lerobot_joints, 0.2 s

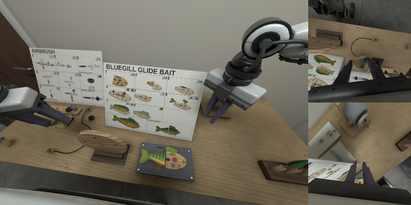R joints 119 43 -108 113 -70 84 -63, 402 -171 144, 0 1 -100, -78 -63 0, 21. L joints 121 101 -98 139 93 -97 -126, 314 386 143, 27 2 -96, -27 96 -6, 58. Torso joints 389. Base. Head 7 46. Camera 149 10 459, 69 8 -72, 12 -99 0
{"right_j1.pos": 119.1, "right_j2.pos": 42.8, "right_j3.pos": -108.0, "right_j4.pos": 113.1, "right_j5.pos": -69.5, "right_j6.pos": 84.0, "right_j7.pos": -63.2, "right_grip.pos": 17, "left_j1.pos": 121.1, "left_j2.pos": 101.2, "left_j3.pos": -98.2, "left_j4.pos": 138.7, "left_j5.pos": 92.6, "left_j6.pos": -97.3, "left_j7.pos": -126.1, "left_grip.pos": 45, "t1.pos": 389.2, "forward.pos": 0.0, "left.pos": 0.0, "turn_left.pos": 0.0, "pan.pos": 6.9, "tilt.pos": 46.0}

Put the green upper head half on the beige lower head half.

{"right_j1.pos": 119.3, "right_j2.pos": 42.4, "right_j3.pos": -110.7, "right_j4.pos": 104.6, "right_j5.pos": -69.7, "right_j6.pos": 84.9, "right_j7.pos": -62.2, "right_grip.pos": 17, "left_j1.pos": 122.9, "left_j2.pos": 94.4, "left_j3.pos": -96.1, "left_j4.pos": 135.8, "left_j5.pos": 100.3, "left_j6.pos": -97.4, "left_j7.pos": -130.2, "left_grip.pos": 37, "t1.pos": 388.0, "forward.pos": 0.3, "left.pos": 0.0, "turn_left.pos": 0.0, "pan.pos": 6.8, "tilt.pos": 46.1}
